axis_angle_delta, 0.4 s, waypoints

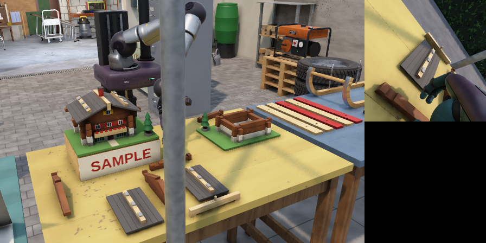R 544 -12 54, 0 -23 -97, 100 2 -1, 36, tips 15 21 124, 23 73 125, 6 72 125, -10 40 66, -21 39 60. Base. Camera 1502 -489 616, -81 44 -38, 48 88 0

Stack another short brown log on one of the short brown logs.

position: 0.1 0.1 -3.0; rotation: 0.01 -0.98 0.20 0.2; gripper: 2.5; thumb: 0.0 0.6 0.0; index: 0.0 -0.5 0.0; middle: 0.0 -0.7 0.0; ring: 0.1 0.0 0.0; little: 0.0 0.0 0.0
base: 0.0 0.0 0.0
